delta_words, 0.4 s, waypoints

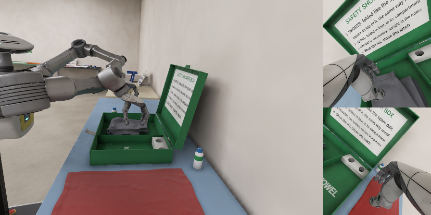R -100 305 833, 0 100 0, 94 0 33, 49, tips 13 18 134, 25 83 136, 7 83 135, -11 84 132. L -191 303 1262, 0 100 -1, -91 0 -42, 49, tips 13 -18 134, 25 -83 136, 6 -84 136, -11 -84 131. Base. Camera 557, 2 26 96, 100 -8 0

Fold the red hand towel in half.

R near 1 open 1t500500500i500500500m500500500r500500500 L near 1 tipaway 0 open 1t500500500i500501500m500500500r500500500 B464386495
